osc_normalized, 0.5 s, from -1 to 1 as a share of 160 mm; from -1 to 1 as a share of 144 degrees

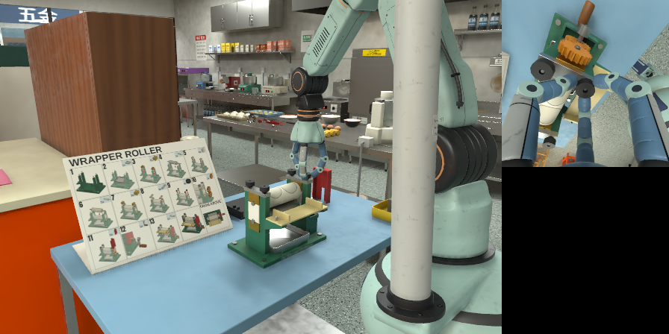R 385 -86 199, -1 0 -100, -100 2 1, 24, tips 0 -20 147, 17 10 146, -18 9 147. Base. Camera -286 672 501, 74 -61 -27, -64 -77 0

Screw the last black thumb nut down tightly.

[0.002, 0.003, 0.001, 0.000, 0.000, 0.120, 0.56, 0.000, -0.006, 0.000, 0.002, 0.008, 0.000, -0.006, 0.013, -0.002, 0.000, 0.000, 0.000]
